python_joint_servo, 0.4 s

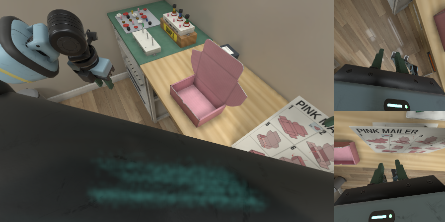R joints 81 67 -47 127 98 -114 89, 338 -324 326, 0 0 -100, -50 -86 0, 32. L joints 65 67 -49 129 73 -100 55, 381 327 231, 18 5 -98, 2 -100 -5, 32. Torso joints 500. Base. Head 16 58. Camera 103 18 611, 51 14 -85, 27 -96 0
right.servo_j([1.407, 1.164, -0.821, 2.221, 1.709, -1.982, 1.559])
right.gripper.move(0.032)
left.servo_j([1.128, 1.163, -0.850, 2.248, 1.268, -1.752, 0.955])
left.gripper.move(0.032)
torso.move(0.500)
base.move(0.000, 0.000, 0.000)
head.move(0.271, 1.014)

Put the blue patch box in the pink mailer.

right.servo_j([1.407, 1.163, -0.821, 2.219, 1.707, -1.982, 1.557])
left.servo_j([1.129, 1.160, -0.851, 2.245, 1.268, -1.754, 0.954])
base.move(-0.005, -0.041, 0.089)
